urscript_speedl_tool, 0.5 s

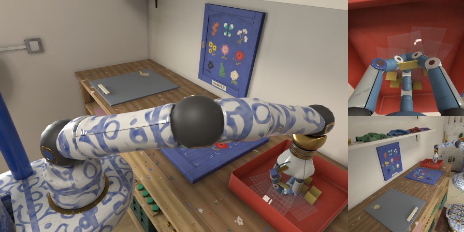R 346 533 453, 0 100 2, 1 -2 100, 0, tips 0 -5 145, 7 2 146, -6 5 146. Base. Camera 593, 2 53 85, 100 -3 0

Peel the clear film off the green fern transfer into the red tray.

speedl(in_tool([-0.048, 0.034, 0.058, 0.00, 0.00, 0.00]), a=5)
rq_move(217)
set_thumb([0.000, 0.000, 0.000])
set_index([0.000, 0.000, 0.000])
set_middle([0.000, 0.000, 0.000])
set_base([0.000, 0.000, 0.000])
